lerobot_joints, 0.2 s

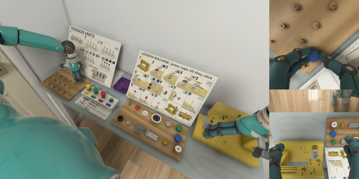R joints -54 104 91 105 -71 101 112, 355 -467 245, 0 0 -100, 0 100 0, 126, tips 0 -75 146, 12 74 147, -12 74 147. L joints 112 83 -111 99 -78 62 71, 498 364 22, 0 0 -100, 80 60 0, 17, tips 0 18 146, 12 -15 146, -12 -16 147. Torso joints 423. Base. Camera 78 -225 656, 61 25 -75, 44 -90 6
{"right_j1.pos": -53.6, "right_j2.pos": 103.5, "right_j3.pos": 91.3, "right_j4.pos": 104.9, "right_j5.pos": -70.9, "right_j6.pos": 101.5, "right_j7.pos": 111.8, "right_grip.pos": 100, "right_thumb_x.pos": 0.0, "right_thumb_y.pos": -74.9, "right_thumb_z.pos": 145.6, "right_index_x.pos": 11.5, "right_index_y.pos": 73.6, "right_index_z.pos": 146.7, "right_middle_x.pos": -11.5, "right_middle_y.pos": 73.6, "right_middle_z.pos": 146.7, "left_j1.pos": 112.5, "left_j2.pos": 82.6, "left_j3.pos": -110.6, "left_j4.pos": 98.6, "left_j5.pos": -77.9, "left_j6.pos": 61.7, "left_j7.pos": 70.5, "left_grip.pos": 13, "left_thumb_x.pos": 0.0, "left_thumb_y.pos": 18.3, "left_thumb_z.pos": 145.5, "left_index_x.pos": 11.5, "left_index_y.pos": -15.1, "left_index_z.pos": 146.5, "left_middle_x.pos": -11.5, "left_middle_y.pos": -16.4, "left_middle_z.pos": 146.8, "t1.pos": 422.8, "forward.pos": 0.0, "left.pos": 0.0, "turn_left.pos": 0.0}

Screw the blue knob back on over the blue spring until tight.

{"right_j1.pos": -53.6, "right_j2.pos": 103.5, "right_j3.pos": 91.3, "right_j4.pos": 104.9, "right_j5.pos": -70.9, "right_j6.pos": 101.5, "right_j7.pos": 111.8, "right_grip.pos": 100, "right_thumb_x.pos": 0.0, "right_thumb_y.pos": -74.9, "right_thumb_z.pos": 145.6, "right_index_x.pos": 11.5, "right_index_y.pos": 73.6, "right_index_z.pos": 146.8, "right_middle_x.pos": -11.5, "right_middle_y.pos": 73.6, "right_middle_z.pos": 146.8, "left_j1.pos": 113.6, "left_j2.pos": 83.1, "left_j3.pos": -110.1, "left_j4.pos": 99.0, "left_j5.pos": -77.4, "left_j6.pos": 63.2, "left_j7.pos": 72.1, "left_grip.pos": 2, "left_thumb_x.pos": 0.0, "left_thumb_y.pos": 8.8, "left_thumb_z.pos": 142.2, "left_index_x.pos": 11.5, "left_index_y.pos": -8.6, "left_index_z.pos": 144.2, "left_middle_x.pos": -11.5, "left_middle_y.pos": -7.6, "left_middle_z.pos": 143.9, "t1.pos": 422.8, "forward.pos": 0.0, "left.pos": 0.0, "turn_left.pos": 0.0}
